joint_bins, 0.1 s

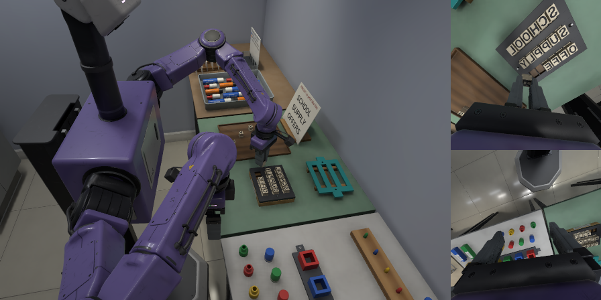R joints 146 67 63 142 86 111 -146, 298 -199 236, 0 0 -100, 0 100 0, 94. L joints 112 38 61 108 -54 -85 -135, 469 135 85, 0 1 -100, -68 -73 -1, 17. Torso joints 753. Base. Camera 307 -588 819, 3 73 -69, 100 -3 1

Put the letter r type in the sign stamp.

128 128 128 128 128 128 128 255 123 126 134 128 127 124 104 30 128 128 128 128
